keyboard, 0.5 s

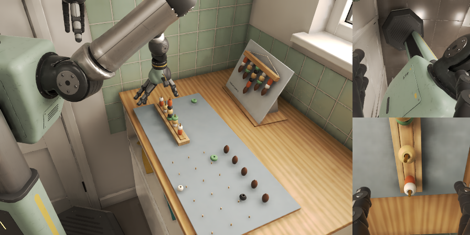R -61 647 945, 0 100 1, -92 1 -40, 126, tips 0 -72 147, 23 102 129, 0 72 148, -23 102 130. L -309 317 818, -7 98 -21, 38 -17 -91, 126, tips 0 76 145, 23 -74 147, 0 -74 147, -23 -74 147. Camera 728, 1 63 78, 100 -1 0

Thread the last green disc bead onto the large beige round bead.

R> d8 r27 w3 x16 thumb 0 12 0 middle 0 -12 0
